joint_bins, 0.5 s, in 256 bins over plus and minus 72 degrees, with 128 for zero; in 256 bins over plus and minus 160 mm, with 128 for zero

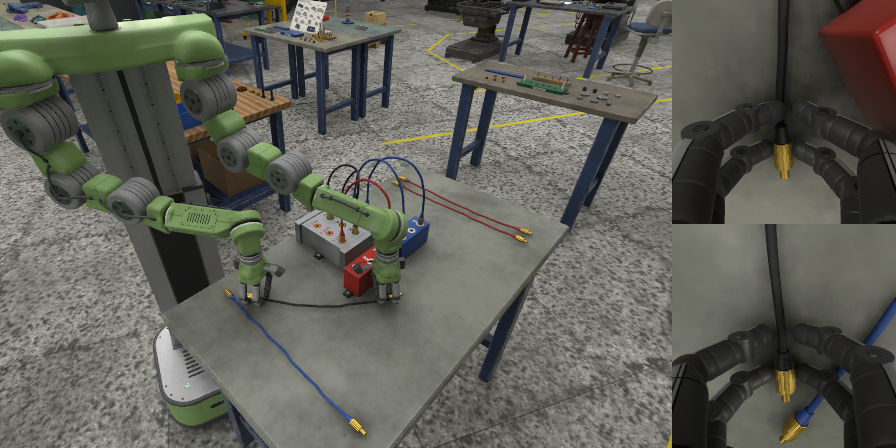R joints -48 5 65 21 37 -112 128, 403 166 14, -1 -1 -100, 73 -68 -1, 14, tips 18 -16 146, 18 14 145, -18 17 146, -18 -17 146. L joints 30 33 38 15 31 -102 -17, 572 484 17, 2 3 -100, -95 31 -1, 4, tips 19 13 145, 18 -6 142, -18 -15 145, -18 14 145. Torso joints 762. Base. Camera 1186 16 852, -71 36 -60, 46 89 -1

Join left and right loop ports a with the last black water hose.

128 128 128 128 128 128 128 43 128 128 128 128 128 128 128 129 128 128 127 128 128 127 125 133 129 125 129 61 128 128 128 128 120 130 128 130 128 128 127 128 128 128 128 128
